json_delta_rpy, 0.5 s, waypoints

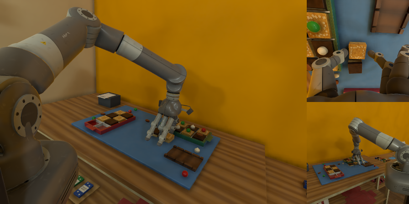R 499 -388 47, -3 2 -100, -78 63 3, 59, tips 0 -42 176, 30 122 159, 0 40 178, -30 123 158. Base. Camera -200 -232 437, 94 -10 -32, -8 -99 9

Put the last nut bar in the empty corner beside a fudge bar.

{"arm": {"position": {"x": 0.1, "y": -0.1, "z": 0.1}, "grip": 0.32, "thumb": {"thumb_x": 0.0, "thumb_y": 4.5, "thumb_z": 0.0}, "index": {"index_x": 0.0, "index_y": 2.0, "index_z": -2.0}, "middle": {"middle_x": 0.0, "middle_y": -4.5, "middle_z": 0.0}, "ring": {"ring_x": 0.0, "ring_y": 1.1, "ring_z": -0.9}}}
